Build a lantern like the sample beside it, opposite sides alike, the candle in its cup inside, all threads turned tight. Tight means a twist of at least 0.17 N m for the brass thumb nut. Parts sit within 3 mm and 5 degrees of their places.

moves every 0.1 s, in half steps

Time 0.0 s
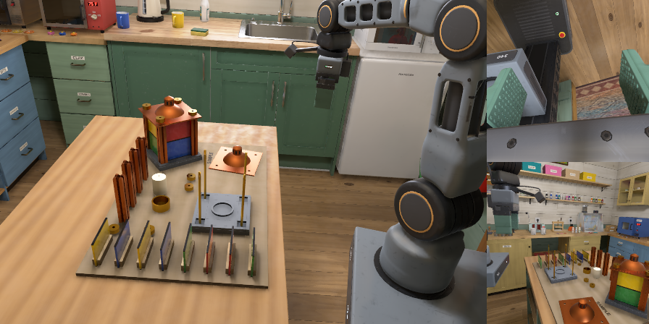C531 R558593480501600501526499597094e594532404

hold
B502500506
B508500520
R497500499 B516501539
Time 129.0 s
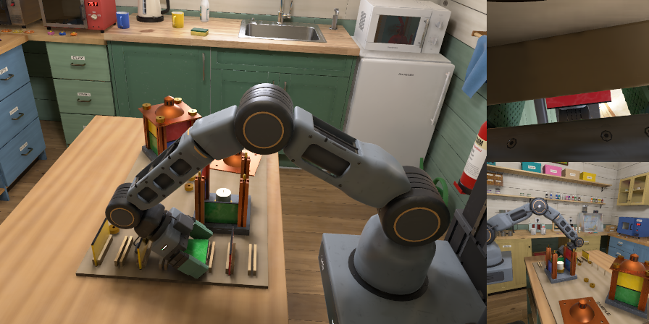C531 R490657408578562500501500600094e516573402

R500498500500500500460
R500500500500500500460
R500500500500500500460
R500500500500500500490
R502500499500500500490
R502500499500500500490
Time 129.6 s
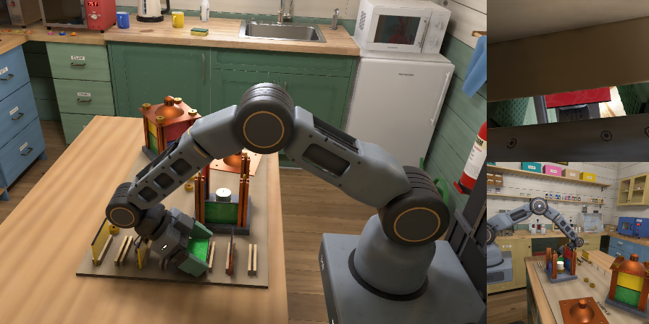C531 R490657408578562500501499600087e516573402

hold
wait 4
R499482498
R499466498499500503500
R494464500501500515500
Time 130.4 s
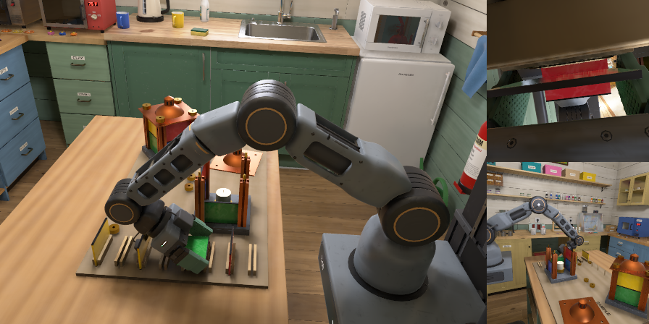C531 R490653408578563500501500600087e517570402

R486472503502500529500
R480484503500502549500
R473496503499502566500
R470502504502502573500
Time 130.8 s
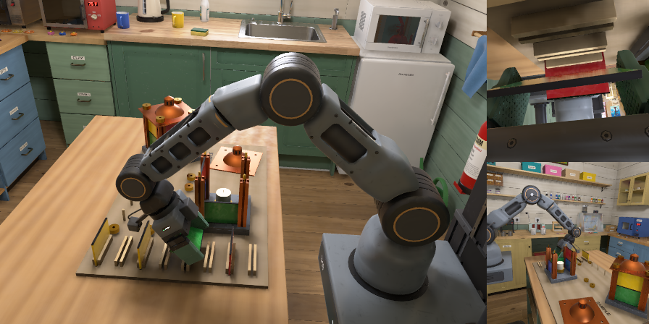C531 R486650408552586499502500600087e527557401

R470506504503502575500
R470512504503502575500
R470514504504502573500
R473516503502502563500
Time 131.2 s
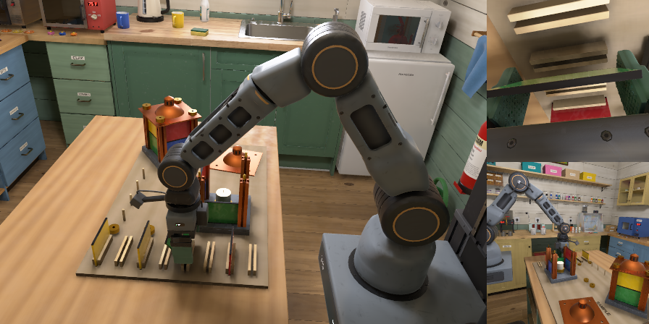C531 R480652409504600500503500600087e541545401

R480518503502502548500
R488524502501500527500
R496526501
R498518501
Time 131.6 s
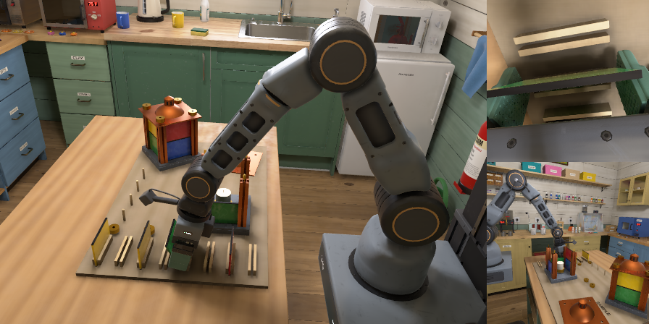C531 R477657409475597501503500600087e542544401

hold
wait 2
R500500500500500500508
hold
hold
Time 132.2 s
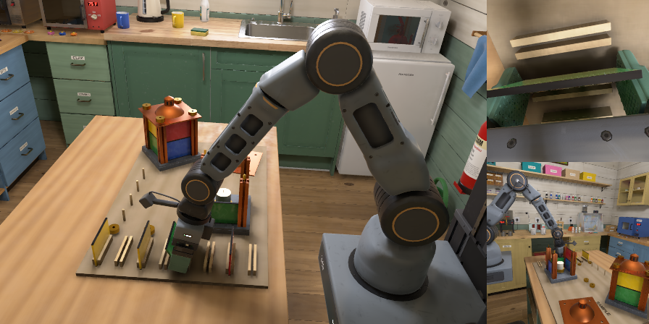C531 R477658409475597501503500600087e542545401

hold
R506498500
R513496500
R515498499
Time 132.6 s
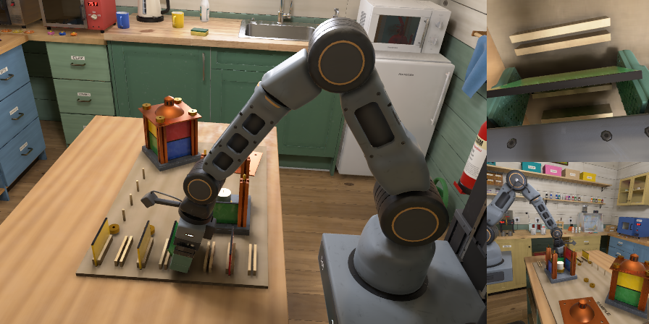C531 R478658409475597501503500600088e543544401

R516500499500500500508
R515500499
hold
hold
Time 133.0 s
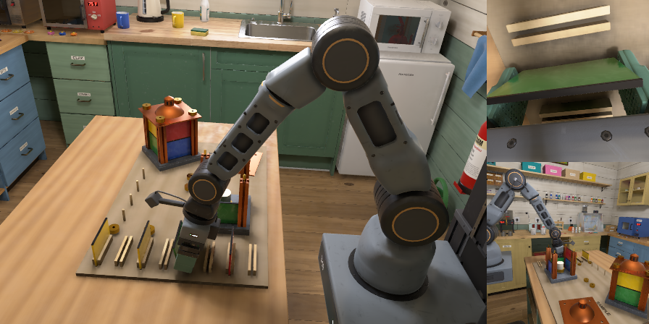C531 R479658409474597501503500600088e544543401

hold
R498494501499500498490
R496486501
R496480501
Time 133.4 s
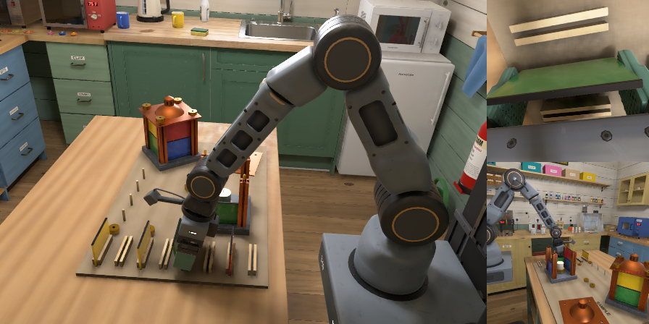C531 R479656409475597501503500600088e544543401

R498482501
R499488498
hold
R500500500
hold
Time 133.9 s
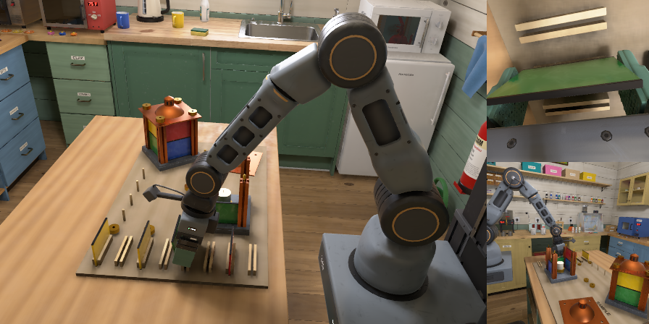C531 R479654409475597501503500600087e546542401

hold
hold
R513498500
R523496499501500497500
R516496499
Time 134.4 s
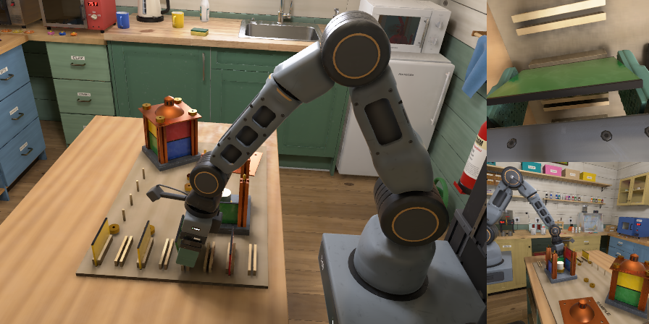C531 R481654409476597501503500600087e548541400

R504498501
hold
hold
R502506499504502501500
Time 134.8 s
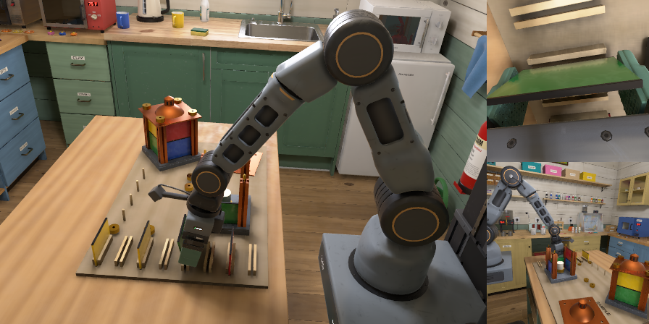C531 R482653409476597501503499600087e548541400

R502512499508502499500
R499512498506500500500
R499510498
R500508500
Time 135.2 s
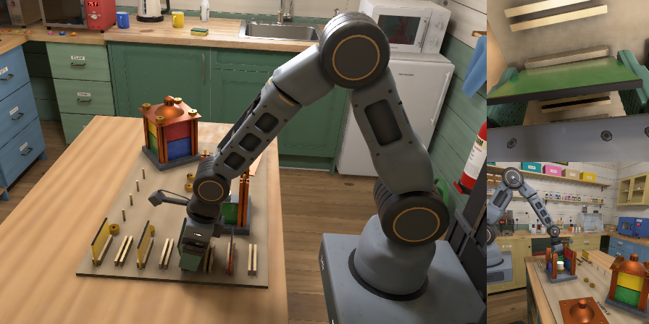C531 R482656409476597506504495600087e546542400

R500508500
hold
hold
hold
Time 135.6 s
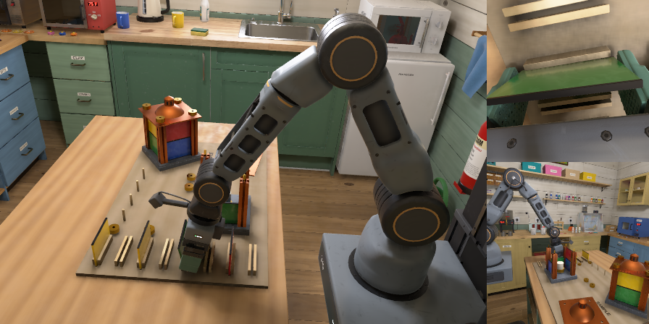C531 R482657409476597505503495600087e546542400

R499506503498500501500
R499512503496502499500
R499516503496502499500
R499518503497502499500
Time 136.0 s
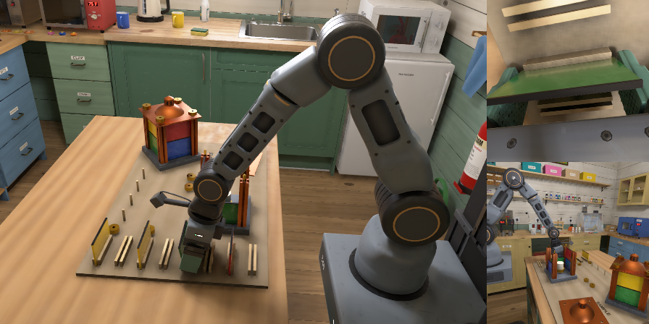C531 R482657409475597501503499600087e545543401

R499518503
hold
hold
R499518503499500496510
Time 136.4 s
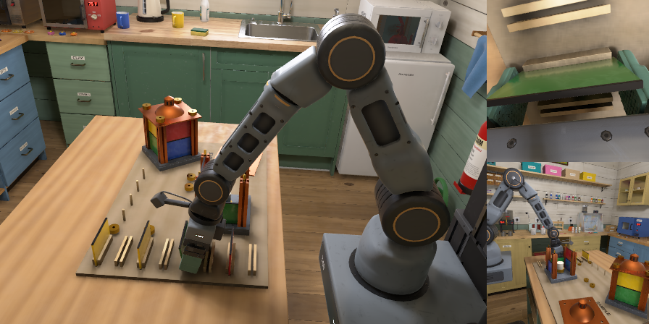C531 R482658409474597501503499600087e545543401

hold
hold
hold
hold
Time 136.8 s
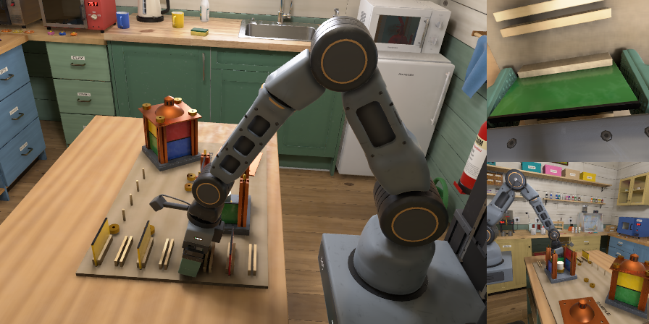C531 R482660409476597501503500600094e543544401

hold
hold
hold
hold
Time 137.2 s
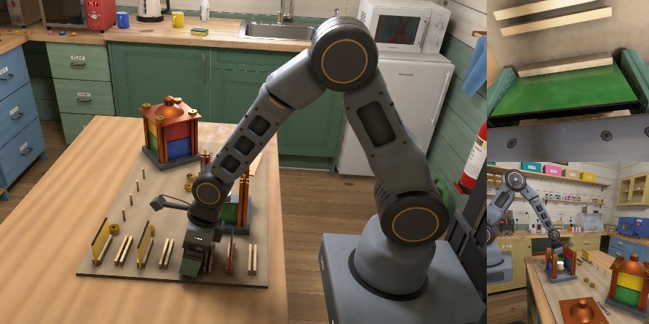C531 R482660409476597501503500600094e543544401

hold
hold
hold
hold
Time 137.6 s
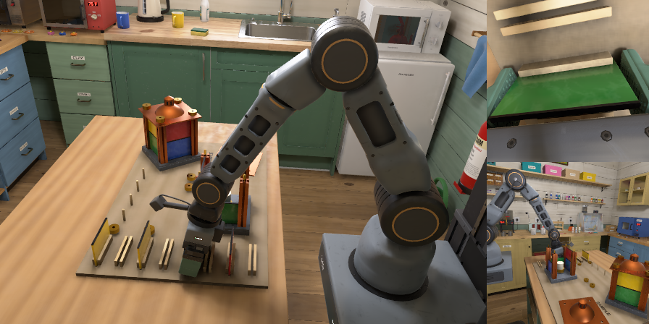C531 R482660409476597501503500600094e543544401

hold
hold
hold
hold
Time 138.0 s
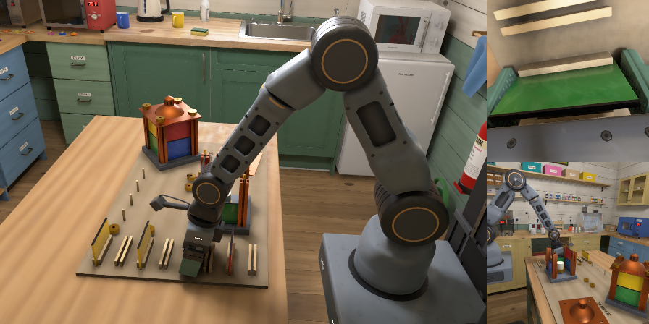C531 R482660409476597501503500600094e543544401

R500476500
R500452500
R502434499
R499428498500502500460
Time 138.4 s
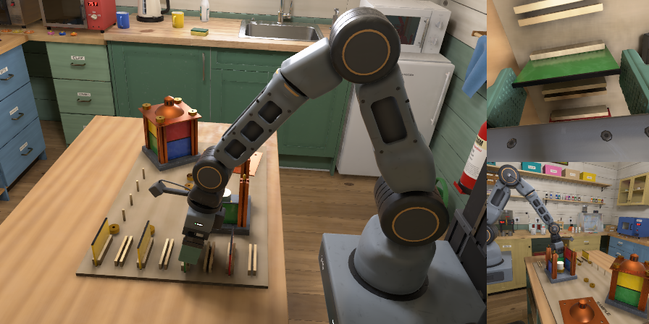C531 R482649409476597501504500600094e550540400

R497438497501512497460
R494456496501526496460
R494480496497544492500
R499494498497560491460
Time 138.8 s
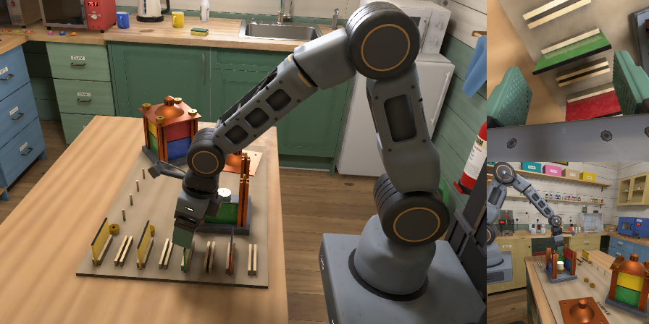C531 R482641408481598506529500596077e555537398

R499500498497568491460
R499502496495568491460
R499504496493568492462
R499504496493568492500
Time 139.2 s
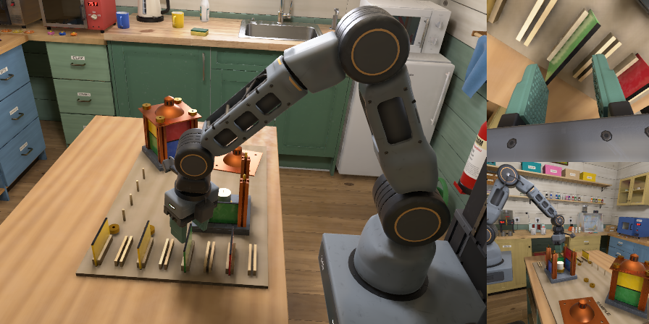C531 R481641407492599509573500568041e552539398

R498502494492568494500
R496504493490568495500
R496504493490568497500
R496504493490564497500
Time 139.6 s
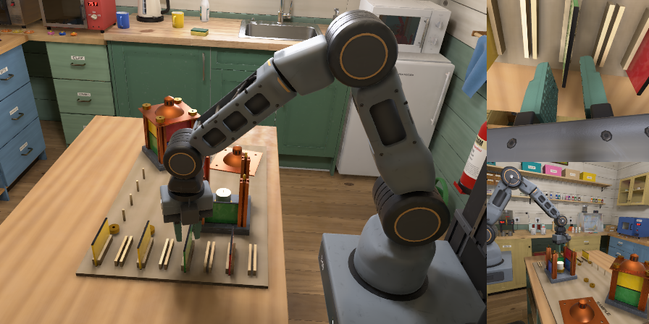C531 R481642406499600504597500523026e548541398

R498504494491554499500
R497502497494544500500
R499502498497524499500
hold
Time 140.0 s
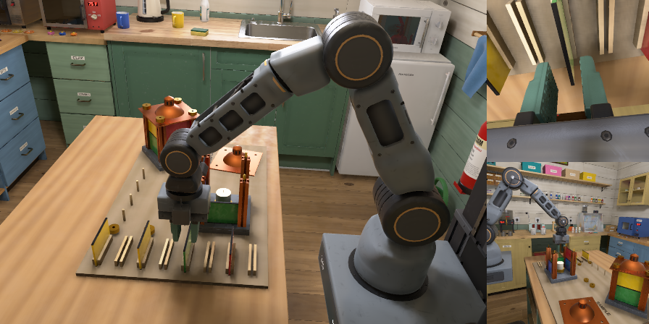C531 R480642405500600501600500496026e547541399

R500500500500500500500
hold
R502502499
R508512504
R511522507
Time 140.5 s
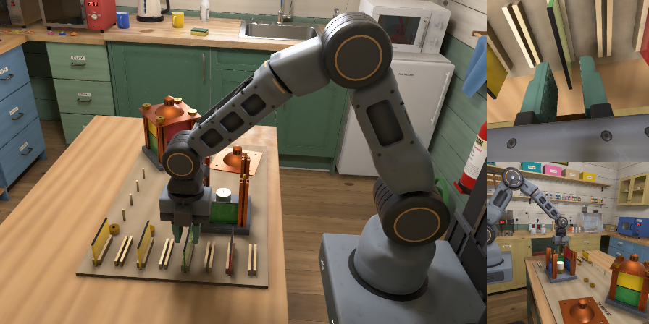C531 R481644406500600501600500496026e547542399

R506528506
R503528501
R500518500
hold
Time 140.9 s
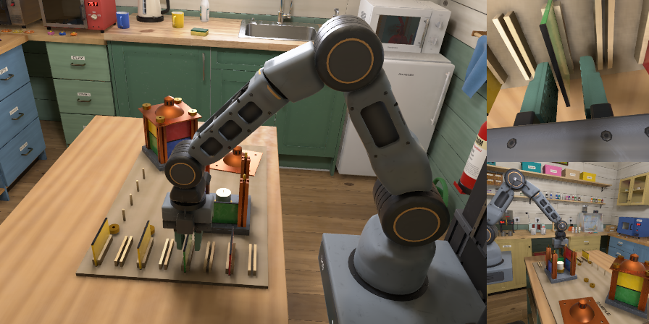C531 R482649406500600501600500496026e544543399

hold
R500498500500500500474
hold
hold
hold
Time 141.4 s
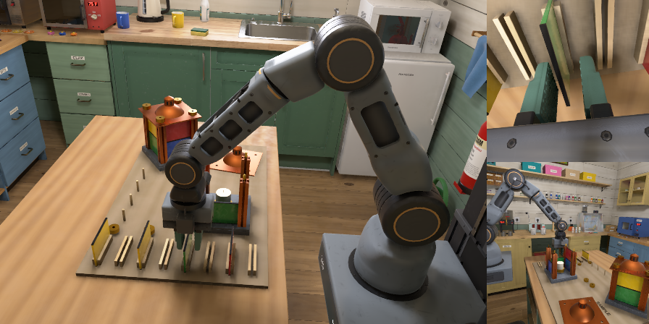C531 R482648406500600501600500496022e544543399

hold
hold
hold
hold
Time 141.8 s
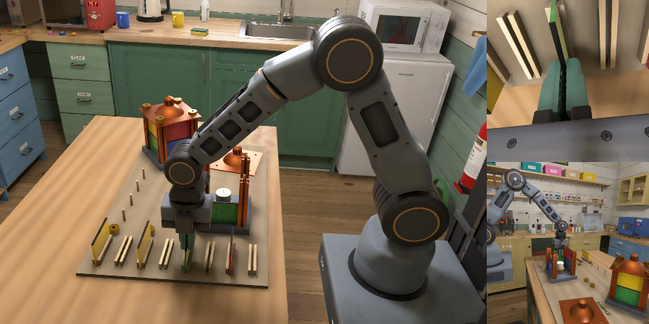C531 R481648406499600501600501497003e544543399

hold
hold
R506478500
R506452500
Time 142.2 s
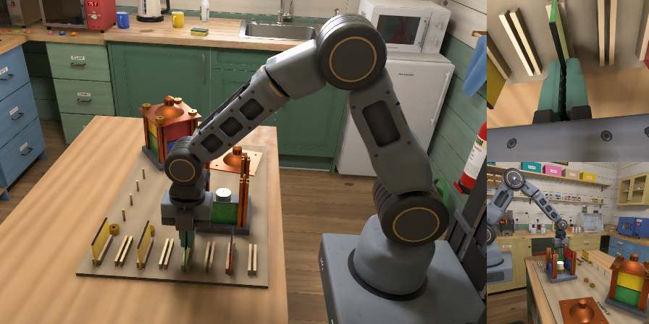C531 R481645406499600501600501497003e546542399

R507434502499502498500
R504426507499508498500
R502420525500528500500
R505418540500550500500
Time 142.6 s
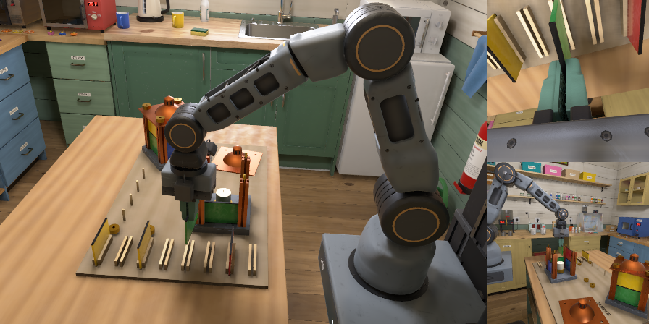C531 R482631409499600501599501486003e554538399

R511420549500560500500
R510418554500562500500
R511420556502562499500
R511426557501564497500
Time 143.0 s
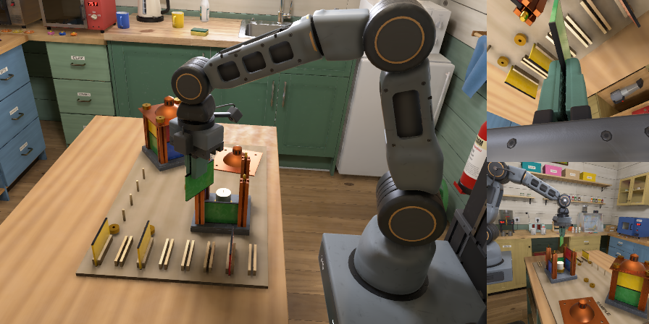C531 R485611422500600501578501438003e562535401

R513438563499568498500
R513454569500568500500
R515472580502568499500
R518490583502566499500
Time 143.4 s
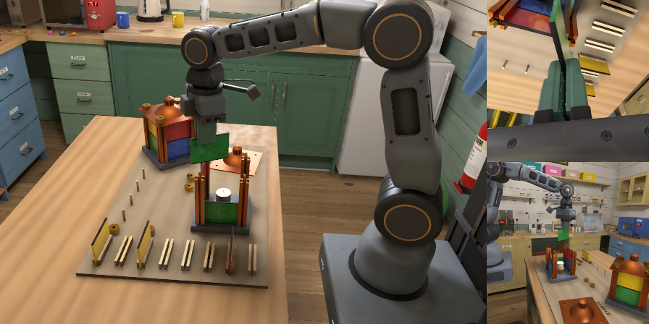C531 R489602438500600501536500407003e564535404

R518506583500562500500
R516516577500556500500
R512518559502542499500
R506512536502526499500
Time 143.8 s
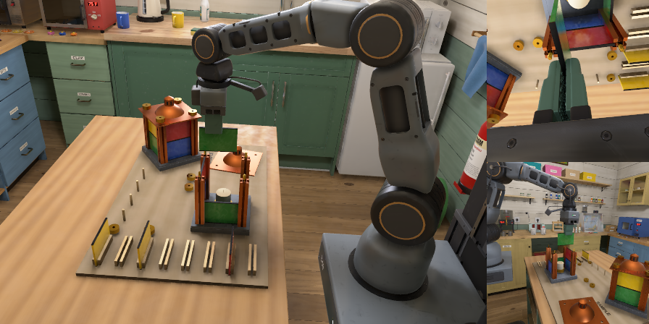C531 R492605453500600501500501400003e562536409

R503506516
R502502506500504500500
hold
hold
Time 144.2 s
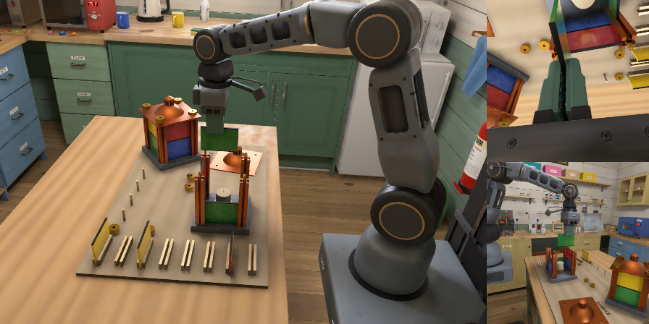C531 R492605454500600501496501400003e561537410

R512502515500498500500
R523508530
R521520524
R510530509
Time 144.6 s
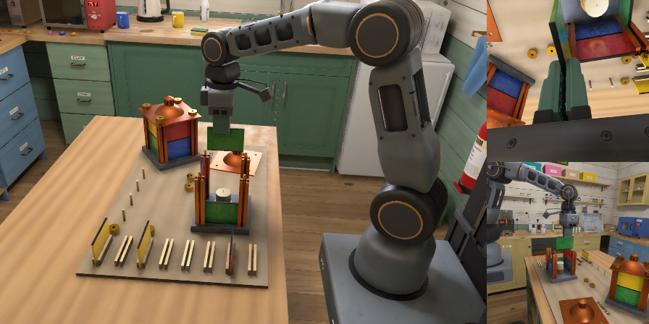C531 R496609459500600500497500400003e562537411

R503528503
R501518502
R500512500
R499512498
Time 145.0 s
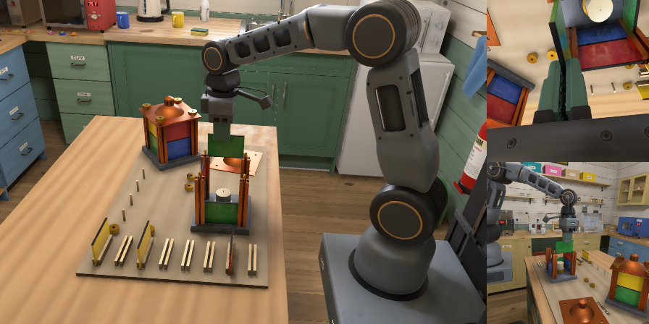C531 R496613459500600501497501400003e561537412

R500508500
hold
hold
hold
R500524500
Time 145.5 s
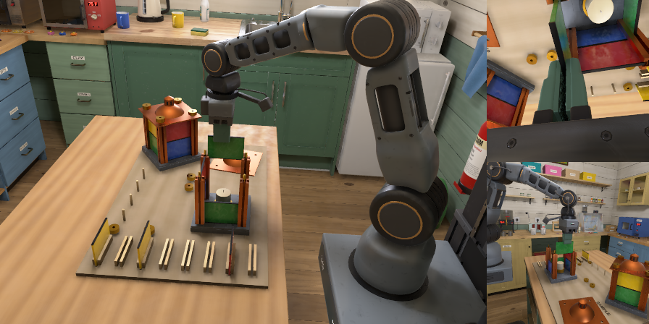C531 R496613459500600501497501400003e561537412

R500552500
R500568500
R502572499
R502574499
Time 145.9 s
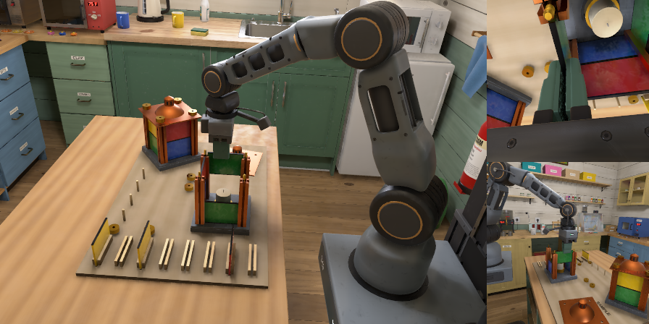C531 R496627459500600500497500400003e557540415

R500572500
R500560500
R499546498
R501530497
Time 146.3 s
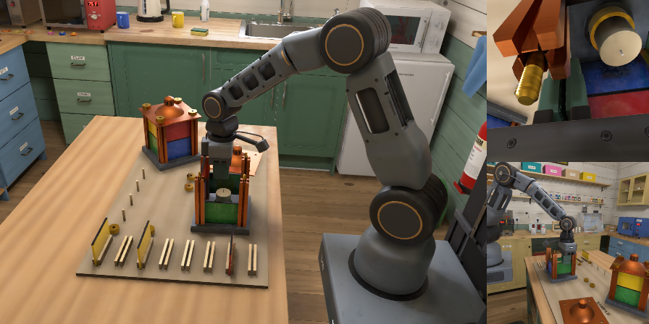C531 R496641459500600500497500400003e552543418

R502520499
R500510500
hold
hold
R500502500500500500511
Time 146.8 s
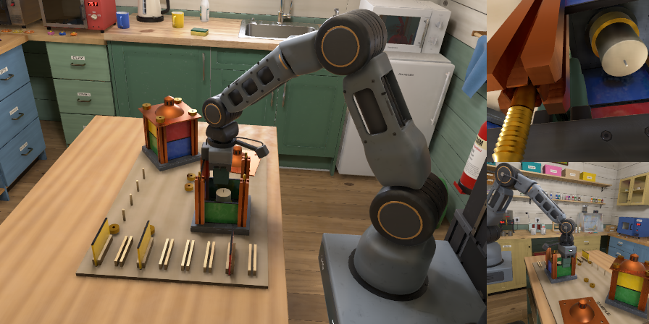C531 R496643459500600501497501400003e551544419

hold
hold
hold
hold
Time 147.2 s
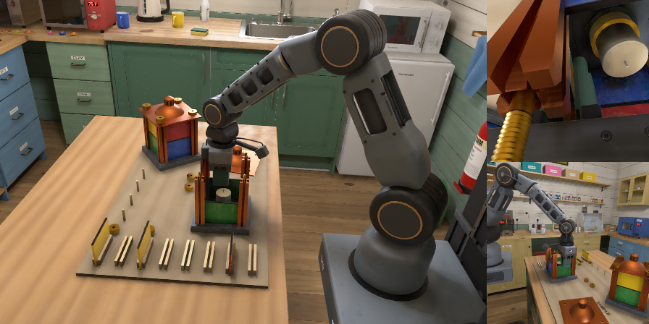C531 R496644459500600500497500400014e551544419

R500498500
hold
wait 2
R500476500
R500448500
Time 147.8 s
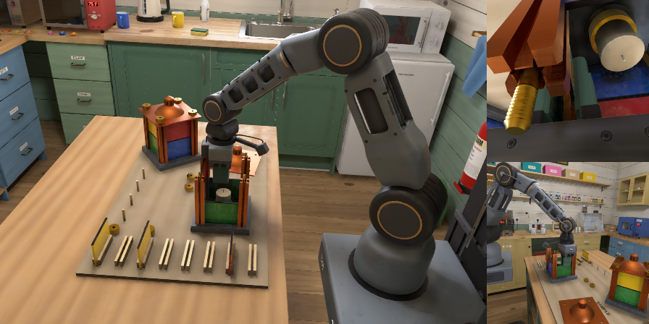C531 R496640459500600501497501400014e552543419

R500428500
R498420501
R497416499
R496418495500496500512
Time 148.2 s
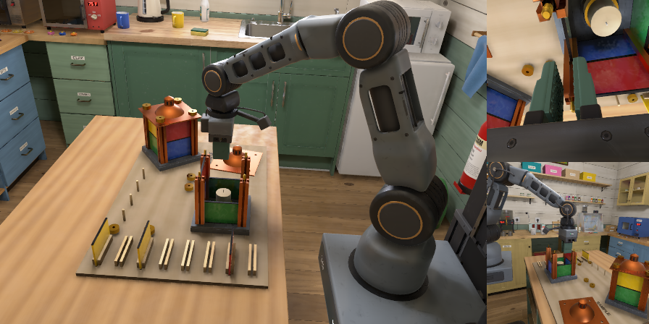C531 R496622458500600501497501400014e558539414

R481426477500478500500
R465436455499460498500
R450460435499448498500
R442486423500442500500
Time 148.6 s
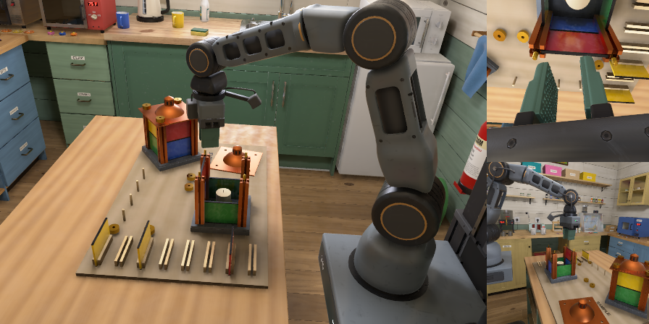C531 R487610447500600501529501404026e559537409

R441510421500442500500
R444528422498440501500
R446546428498440501500
R449560433498442501500
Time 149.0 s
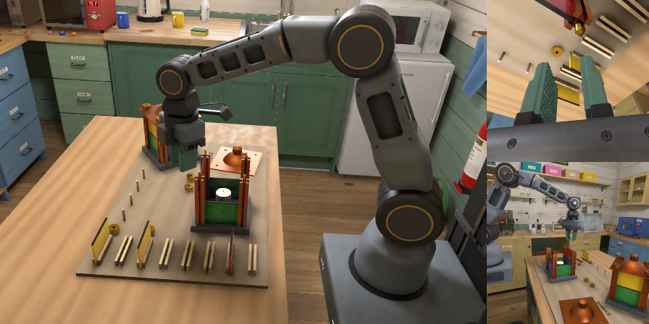C531 R475618431501600501568500427026e552540406

R453566436501442502500
R455568437501442502500
R455568437498442501500
R454566440498444501500
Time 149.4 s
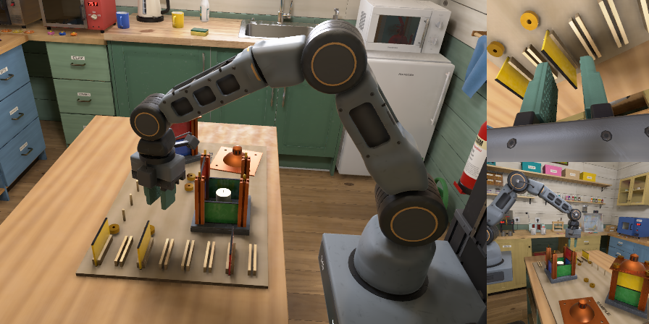C531 R465633417500600501593500464026e541546403

R457562443498448501500
R462556450500452500500
R472542463501466502500
R484524478499480503500
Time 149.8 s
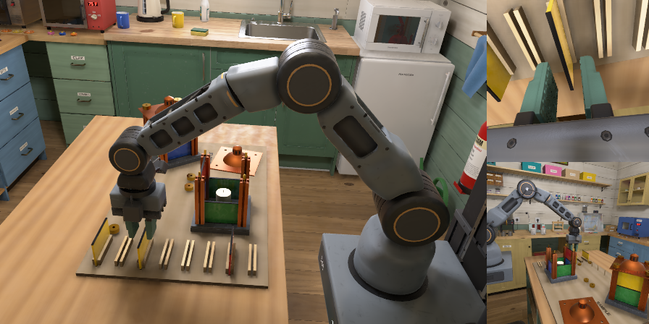C531 R457643407500600501600500494026e531553400

R495508491
R497502499500498500500
R500500500
hold
hold
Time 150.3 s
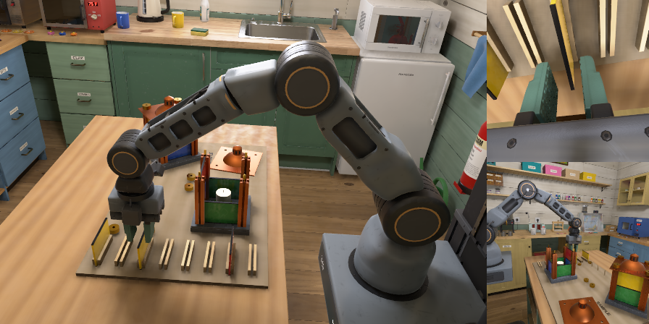C531 R457644406500600501600500497026e530554400

hold
R500514506
R501528508
R500530506
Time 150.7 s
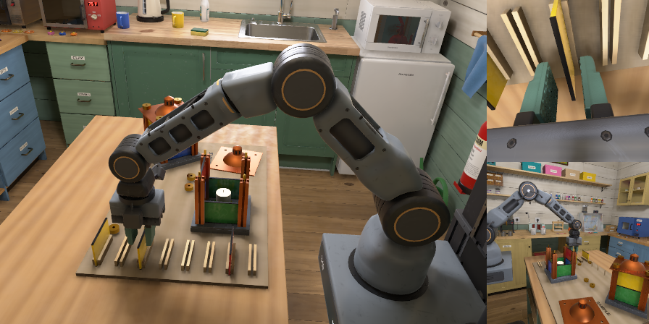C531 R457647407500600501600500496026e529555400

R501526502
R502516499
hold
hold
R498498501500500500474
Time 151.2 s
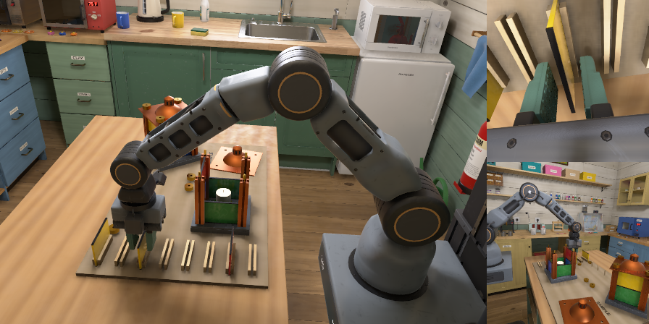C531 R457651407500600501600500496026e528556400

hold
hold
hold
hold
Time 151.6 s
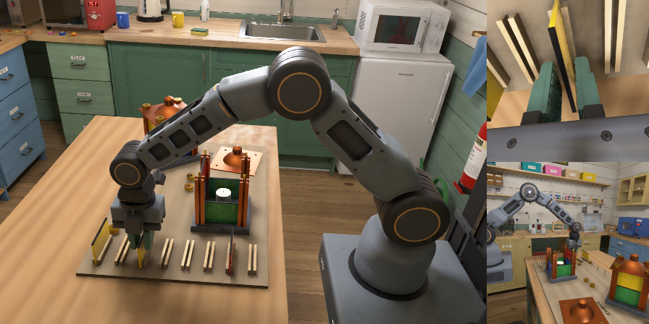C531 R457650407500600501600500496013e528556400

hold
hold
hold
hold
hold
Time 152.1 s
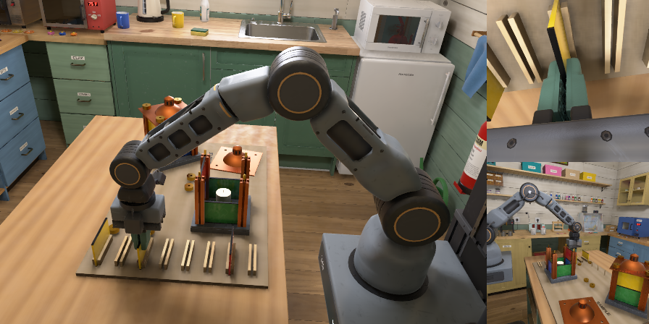C531 R457650407500600501600500496003e528556400

R500476500
R502452499
R503436501
R508428506500494500500
